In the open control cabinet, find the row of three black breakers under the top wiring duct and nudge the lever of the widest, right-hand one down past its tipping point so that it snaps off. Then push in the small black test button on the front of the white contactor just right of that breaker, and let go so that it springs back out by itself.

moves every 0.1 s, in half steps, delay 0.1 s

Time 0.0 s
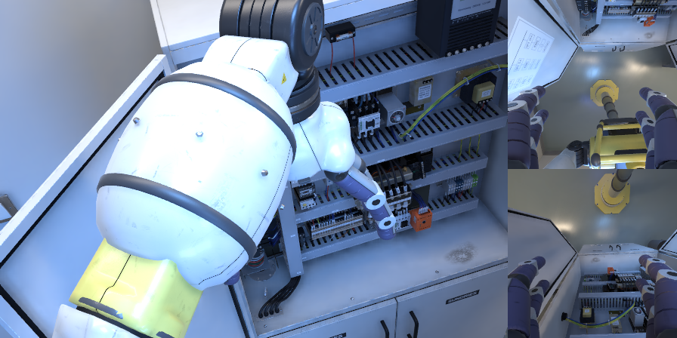C543 R628655434500600500403500477202t529383735i529616735m471616735r471384735e704612354 L496646367500600500597500523202t529617735i529383735m471383735r471617735e452602265

hold
Lt500488505i500506503m500506503r500493503
Lt500441516i500530511m500522509r500478509
Lt500391511i500564516m500568516r500428516
Lt500360483i500579512m500587512r500413512
Lt500383462i500570504m500577504r500421503
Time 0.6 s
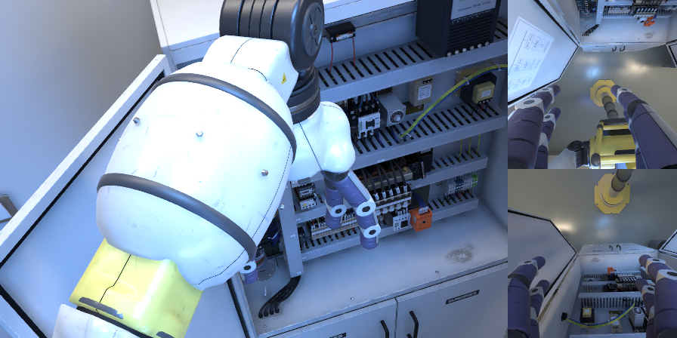C543 R628655434500600500403500477202t529383735i529616735m471616735r471384735e704612354 L496646367500600500597500523080t529531751i529426749m471425749r471573749e452602266

Lt500435468i500542499m500544498r500458498
Li500513499m500512499r500488499
Lt498473481i500522497m500500499r500500499
Lt491492492i500538485m500514486r500494486
Lt481516501i500541458m500509459r500492459
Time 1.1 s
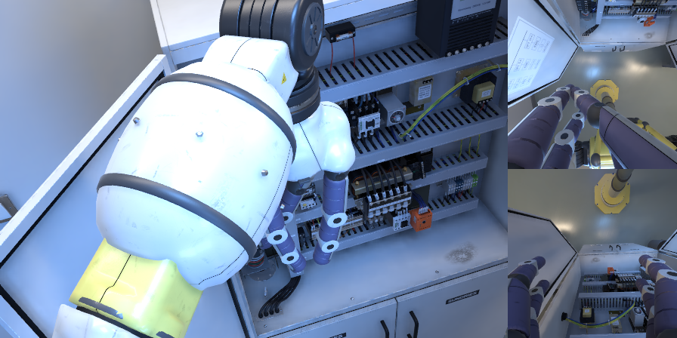C543 R628655434500600500403500477202t529383735i529616735m471616735r471384735e704612354 L496646367500600500597500523000t529464731i529448752m471482749r471516748e452602265

Lt475536505i500531431m500498433r500502434
Lt481532504i500528435m500492442r500501443
Lt491520501i500507461m500497465r500507464
Lt495507498i500494492m500496492r500504491
Lt497503499i500496495m500497495r500505495
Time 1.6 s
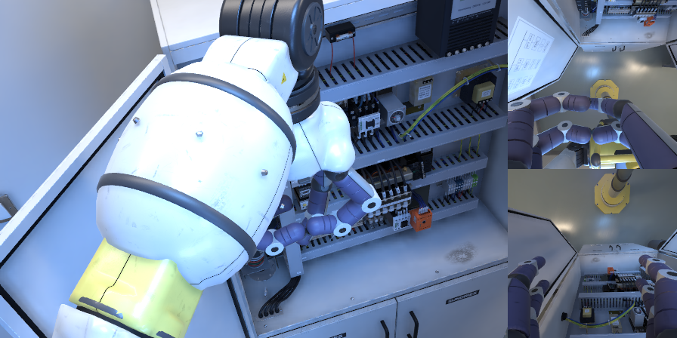C543 R628655434500600500403500477202t529383735i529616735m471616735r471384735e704612354 L496646367500600500597500523000t502500734i529483680m471486677r471515677e452602266

Lt499499499i500499494r500502497
L502504508503498499500t500499500m500498496e489506503
L507510523509492496500t500500501i500501497e474514508
L512522542517486494500t500499500e457524514
L517530559524482491500t500498500i500501499e444532516
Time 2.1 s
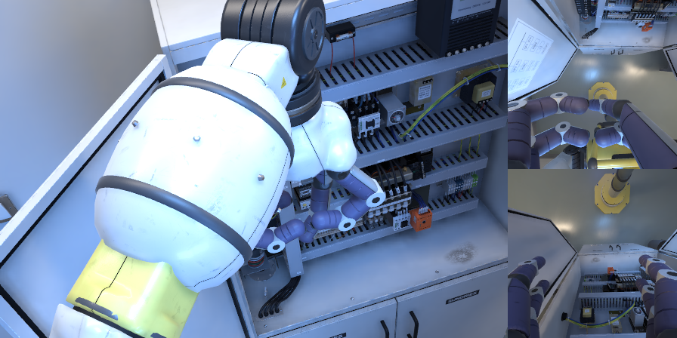C543 R628655434500600500403500477202t529383735i529616735m471616735r471384735e704612354 L497647370501600504596498527000t500501734i529481674m471482673r471518673e449604266

L522534569529480489500t500499500e437538516
L524532570530478488500t500499501i500501499e444534509
L524534570533478487500t500501501e448534506
L525534568533480487500t500500501e457526498
L525534568533480487500
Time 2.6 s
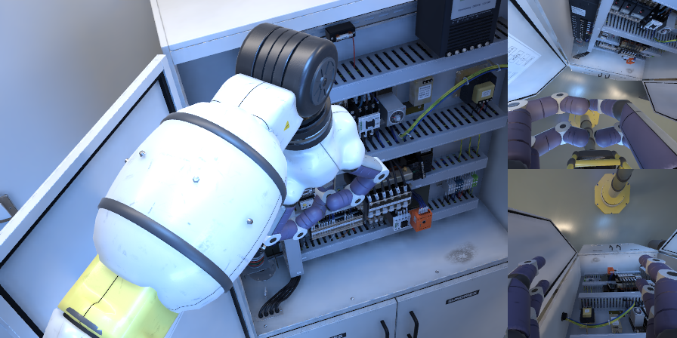C543 R628655434500600500403500477202t529383735i529616735m471616735r471384735e704612354 L503656389506596529589482542000t500500734i529482673m471482673r471518673e438611271

L524534570533478487500
L524534570533478487500e478510494
L524534570532480489500e474516505
L526536571534480490500e485510505
L525538573535478488500e504498498
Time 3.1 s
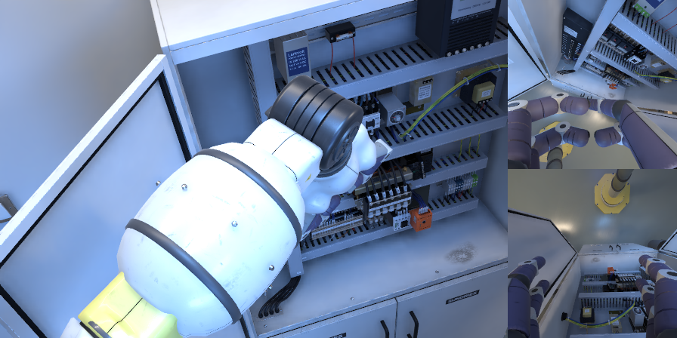C543 R628655434500600500403500477202t529383735i529616735m471616735r471384735e704612354 L509664408505584553577463551000t500500735i529482673m471482673r471518673e433614272

L527536569535478488500e509498505
L527534569534480490500e507504520
L526538571532480489500e518498525
L525538573532480489500e524502535
L528536570532480489500e530502543
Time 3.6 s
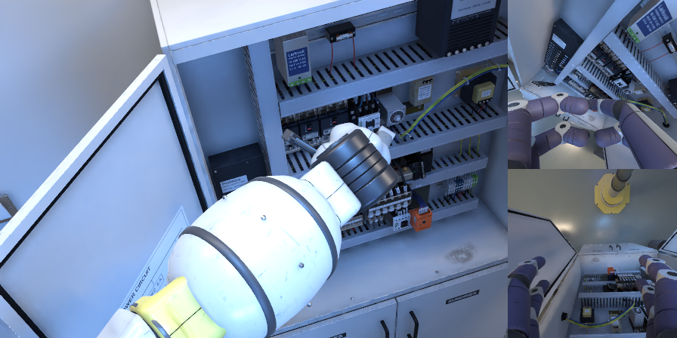C543 R628655434500600500403500477202t529383735i529616735m471616735r471384735e704612354 L515673428499567574562442553000t500500735i529482673m471482673r471518673e437614277

L527538572534478490500e548496549
L529540573533478491500e565490552
L529540573533478491500e571496560
L527536572533480491500e571506569
L526538571533478491500e572516582
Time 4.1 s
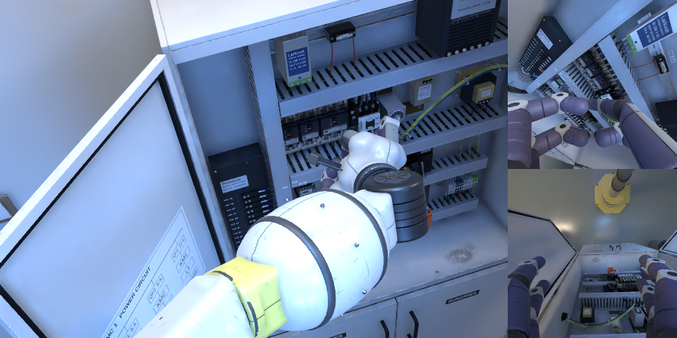C543 R628655434500600500403500477202t529383735i529616735m471616735r471384735e704612354 L522682448488545588546424546000t500500735i529482673m471482673r471518673e450613290

L525534564528480491500e566524581
L523528555525484494500e559526569
L515520541518488497500
L510514527513492498500
L505506515510496499500
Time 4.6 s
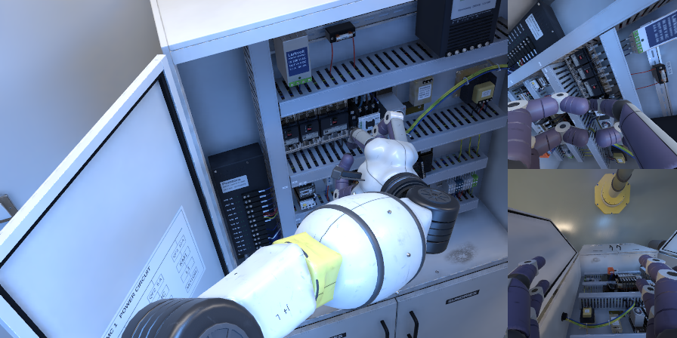C543 R628655434500600500403500477202t529383735i529616735m471616735r471384735e704612354 L527689462477529593534413535000t500500735i529482673m471482673r471518673e466619309

hold
hold
L499500502
L495500516
L490500533
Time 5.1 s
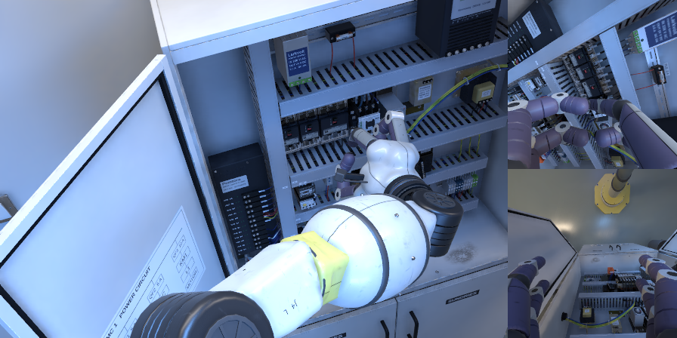C543 R628655434500600500403500477202t529383735i529616735m471616735r471384735e704612354 L527689464476525594534412533000t500500735i529482673m471482673r471518673e468620311

L484502555e506516522
L482502566500500500500
L484500567
L484500558500500500500e504524525
L486498547e505518519
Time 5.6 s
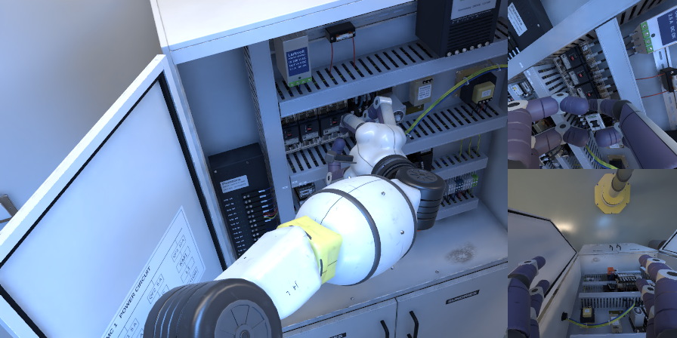C543 R628655434500600500403500477202t529383735i529616735m471616735r471384735e704612354 L523689478475526593533412534000t500500735i529482673m471482673r471518673e469625318

L490498536e503514515
L494500526
L494502522
L496504514
L498508508
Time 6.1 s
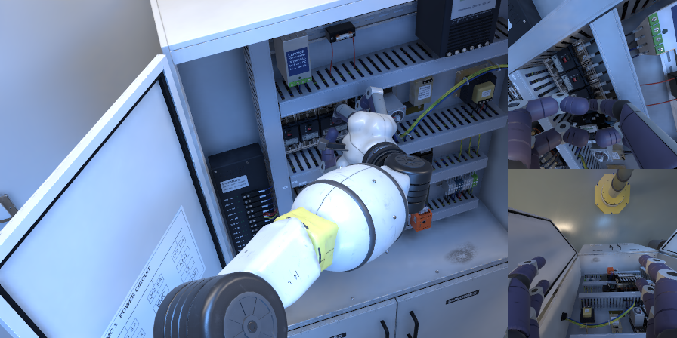C543 R628655434500600500403500477202t529383735i529616735m471616735r471384735e704612354 L521689487475526593533412534000t500500735i529482673m471482673r471518673e471629322

L498512503
L499518502
L500522500
L499526502
L500530504e505506508
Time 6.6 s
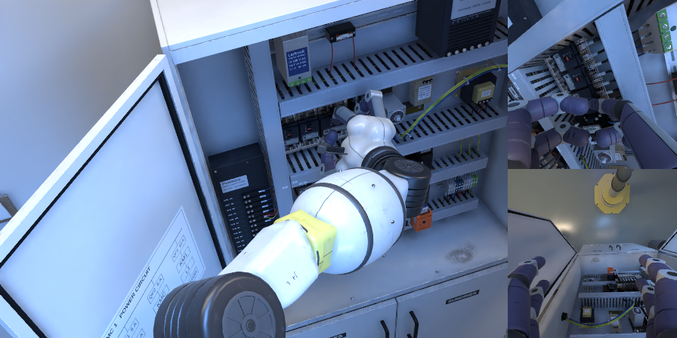C543 R628655434500600500403500477202t529383735i529616735m471616735r471384735e704612354 L521692487475525594534412532000t500504736i529482673m471482673r471518673e470631323

L499534506t500494498
L499536509t500492497
L499538509t499489495
L499540509t499487494
L500536507t499486494
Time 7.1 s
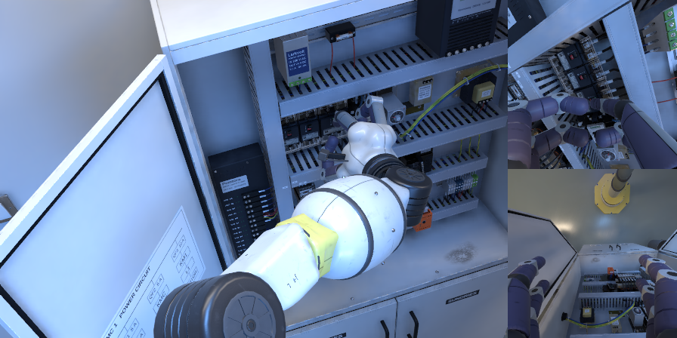C543 R628655433500600500403500477202t529383735i529616735m471616735r471384735e705612354 L521695486475524594534411531000t500505737i529482673m471482673r471518673e470631324

L501502503500500500500t500493497m500501500
hold
Lt500497499
Lt500502501
R501500498 Lt500505502
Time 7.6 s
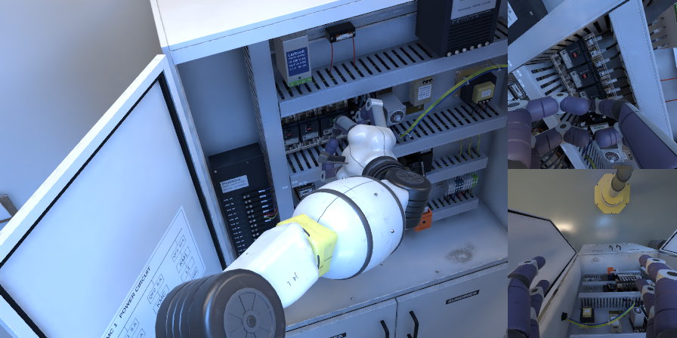C543 R628656434500600500403500477202t529383735i529616735m471616735r471384735e704612354 L521697487475524594534411532000t500494732i529482673m471482673r471518673e470632325

Lt500506503
L503500488498502503500t500506503
L511500469497502512500t500506503
L519500456496504523500t500505502e521468475
L524500456493506531500t500500499e536462475
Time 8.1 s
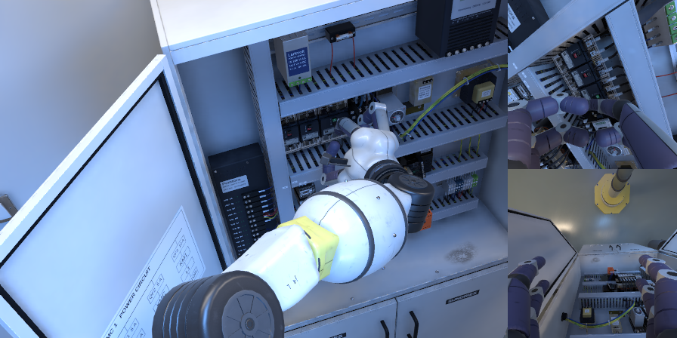C543 R628656434500600500403500477202t529383735i529616735m471616735r471384735e705612354 L522697482475524594539414532000t500501735i529482673m471483673r471518673e470631323

L524500463492508537500t500498499e542464476
L522502471492506537500e535476484
L523502476490506536500e517494498
L525500482490506536500e516496500
L526502487492508537500e533488496
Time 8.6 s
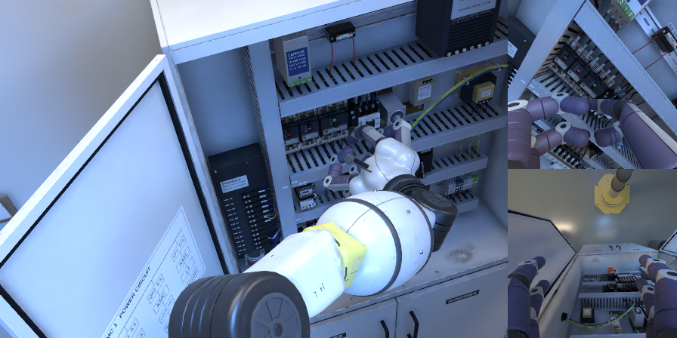C543 R628655434500600500403500477202t529383735i529616735m471616735r471384735e704612354 L528696474475522594567433533000t500500735i529482673m471483673r471518673e477624319

L529502489492508537500
L532500493492508537500
L527500497492506537500e527500505
L526502499492506537500e516508512
L526502504493508535500e526502506
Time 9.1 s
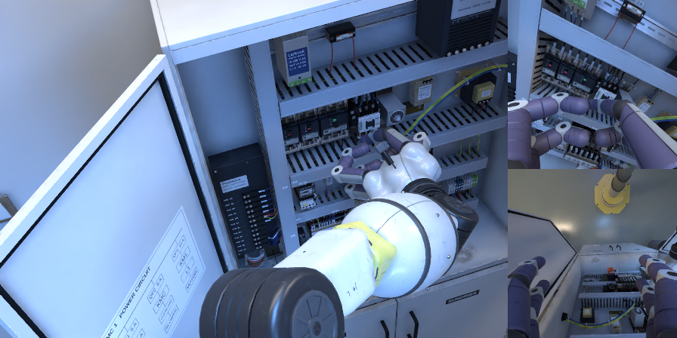C543 R628655434500600500403500477202t529383735i529616735m471616735r471384735e704612354 L536697472474520595587463532000t500500735i529482673m471483673r471518673e486621318

L529500506492510537500e525504505
L530500504492508537500e512512512
L522502506492506533500e513508510
L519502507496506526500e513506510
L516498505497506517500e502506508
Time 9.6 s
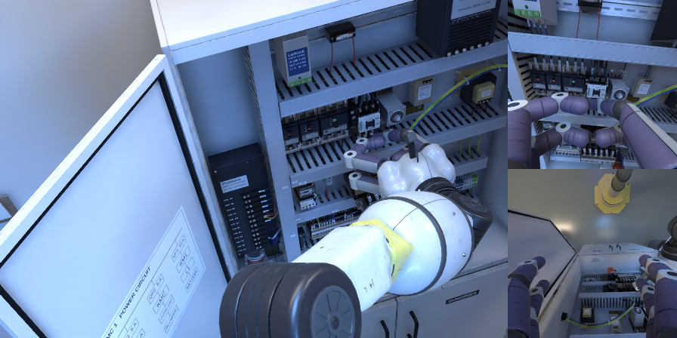C543 R628655434500600500403500477202t529383735i529616735m471616735r471384735e705612354 L542697473474518595596495527000t500500735i529482673m471483673r471518673e492623320

Le494506506
hold
L498500499501500498500
L500500500
hold
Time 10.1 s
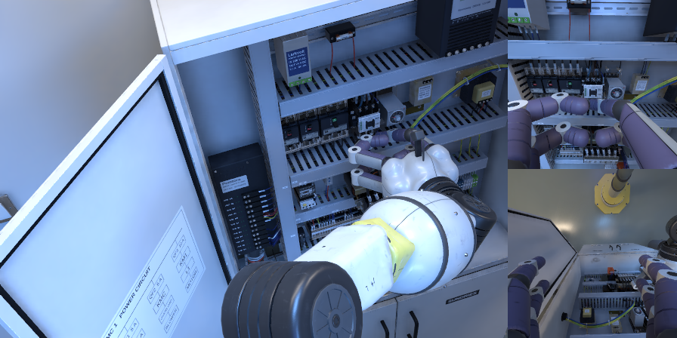C543 R628655434500600500403500477202t529383735i529616735m471616735r471384735e705612354 L544697473475518595597500525000t500500735i529482673m471483673r471518673e492624321

L497502510
L492502521
L491502532
L491502532
L494500526
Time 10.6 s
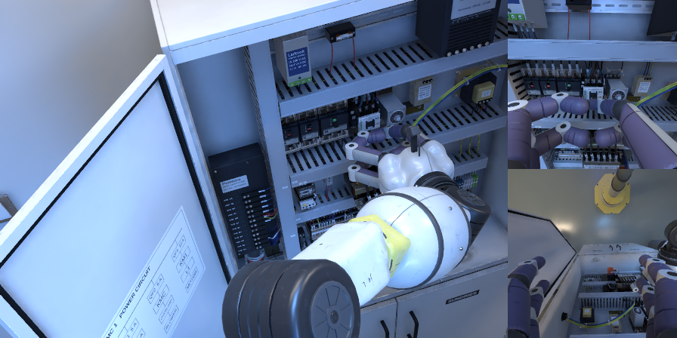C543 R628655434500600500403500477202t529383735i529616735m471616735r471384735e705612354 L543697478475518595597500526000t500500735i529482673m471483673r471518673e492626323

L495498520502502501500
L495498516
L496500514e488514512
L497502512e480518514
L497502510e476520516
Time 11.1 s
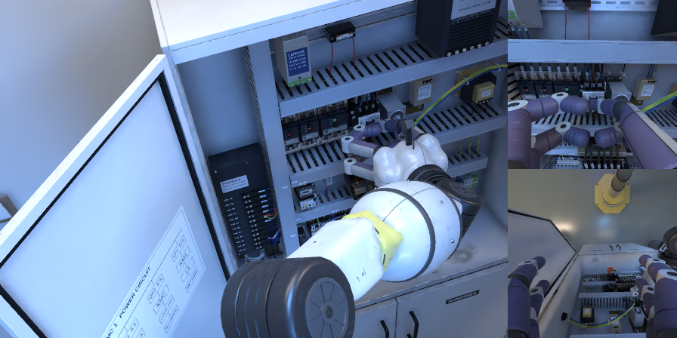C543 R628655434500600500403500477202t529383735i529616735m471616735r471384735e705612354 L541697483475518595597500525000t500500734i529482673m471483673r471518673e490629326

L496500511e483516513
L495500513e491512511
hold
Lt500502501
Lt501503502
hold
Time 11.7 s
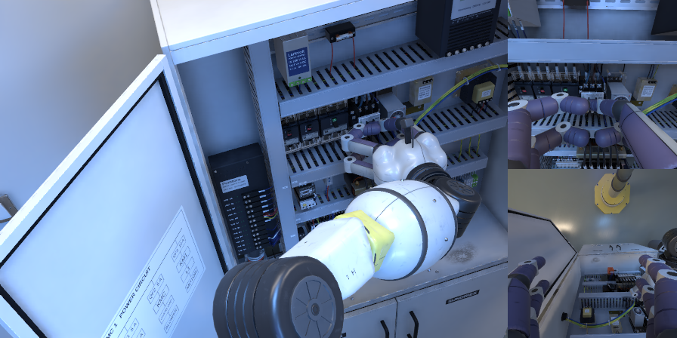C543 R628655434500600500403500477202t529383735i529616735m471616735r471384735e705612354 L541697484475517595597500525000t500498734i529482673m471483673r471518673e487632328

hold
L496500502t501503502
L498500492
L503500476t501504503
L508498458
L518500434t500499500e504472474
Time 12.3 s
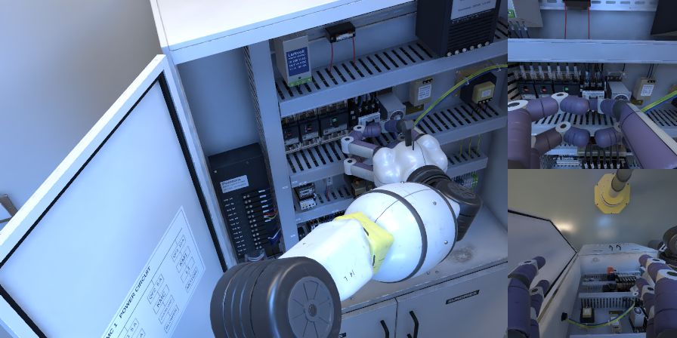C543 R628655434500600500403500477202t529383735i529616735m471616735r471384735e705612354 L541697482475517595597500525000t501501736i529482673m471483673r471518673e486631327

L523498414t499498498e509466466
L527500402e510464464
L527500400e510464464
L525500406e513466466
L523500414e516472470
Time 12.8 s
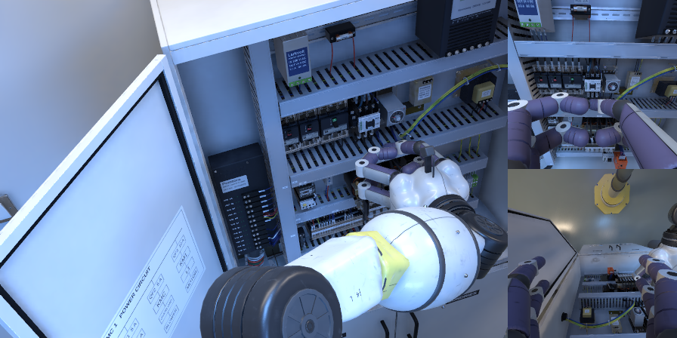C543 R628655434500600500403500477202t529383735i529616735m471616735r471384735e705612354 L547697460476517596597500524000t500500735i529482673m471483673r471518673e486622319

L519502432e514478476
L511500453e512484484
L507502472e511492490
hold
hold
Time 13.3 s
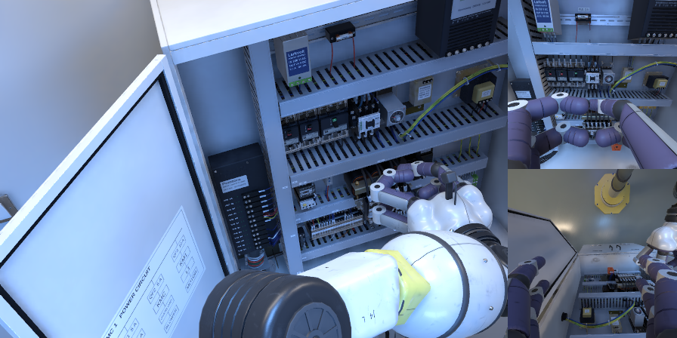C543 R628655434500600500403500477202t529383735i529616735m471616735r471384735e705612354 L551697444476517596597500524000t500500735i529482673m471483673r471518673e488617313

hold
hold
hold
hold
hold
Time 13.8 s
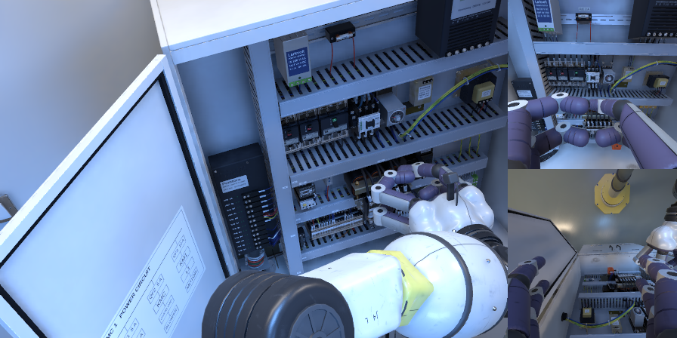C543 R628655434500600500403500477202t529383735i529616735m471616735r471384735e704612354 L551697444475517595597500525000t500500735i529482673m471483673r471518673e488617313

hold
hold
hold
hold
hold
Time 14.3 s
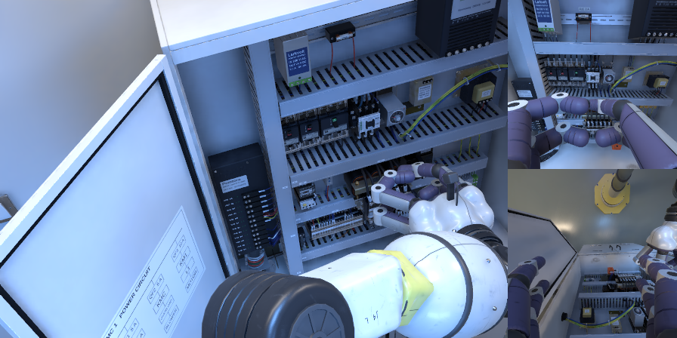C543 R628655434500600500403500477202t529383735i529616735m471616735r471384735e704612354 L551697444475517595597500525000t500500735i529482673m471483673r471518673e488617313

done
